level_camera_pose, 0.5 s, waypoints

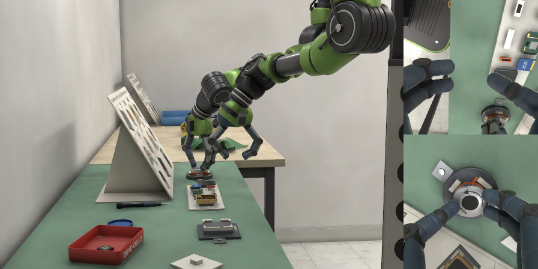R -13 314 1513, 0 100 0, 75 0 -66, 27, tips 0 -22 145, 12 22 146, -12 22 146. L 84 266 1337, 1 100 0, -100 1 -7, 35, tips 0 26 129, 12 -25 131, -12 -26 131. Base. Camera 356, 0 15 99, 100 2 0
R497578628500600500575500434027t500500500i500500500m500500500 L521567584501600500400501493035t500500500i500500500m500500500 B500500500

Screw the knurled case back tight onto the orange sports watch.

R497579628500600500513500401012t500506498i500495499m500494498 Lt500499500i500501500
